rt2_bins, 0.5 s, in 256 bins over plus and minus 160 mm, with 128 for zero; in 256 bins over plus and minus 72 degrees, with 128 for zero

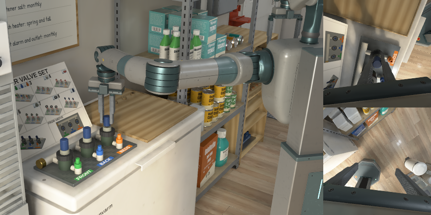R 503 -140 1162, 0 0 -100, 0 -100 0, 128. L 166 745 966, 0 0 -100, -38 -92 0, 27. Base. Camera -1382 915 1691, 89 -22 -40, -23 -97 4

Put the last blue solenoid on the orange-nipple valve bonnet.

0 128 128 128 128 128 128 0 128 128 128 128 128 22 209 128 128 128
